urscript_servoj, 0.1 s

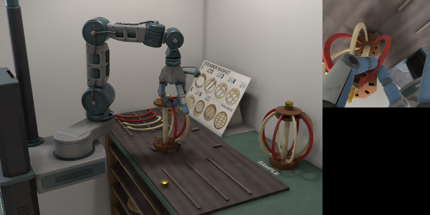R joints -30 68 -4 107 -16 78 162, 455 -67 237, 1 6 -100, -100 9 0, 2, tips 0 -10 158, 119 0 143, 0 11 158, -119 0 143. Torso joints 571. Base. Camera -287 -1317 753, 45 82 -35, 87 -49 -2
servoj([-0.5318, 1.1905, -0.0773, 1.8741, -0.2732, 1.3688, 2.8358])
rq_move(252)
set_thumb([0.000, -0.010, 0.158])
set_index([0.119, 0.000, 0.143])
set_middle([0.000, 0.011, 0.158])
set_ring([-0.119, 0.000, 0.143])
set_torso([0.571])
set_base([0.000, 0.000, 0.0000])

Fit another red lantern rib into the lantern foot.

servoj([-0.5302, 1.1937, -0.0807, 1.8776, -0.2706, 1.3683, 2.8278])
rq_move(255)
set_thumb([0.000, -0.007, 0.157])
set_middle([0.000, 0.005, 0.155])
set_base([0.000, 0.000, -0.0003])
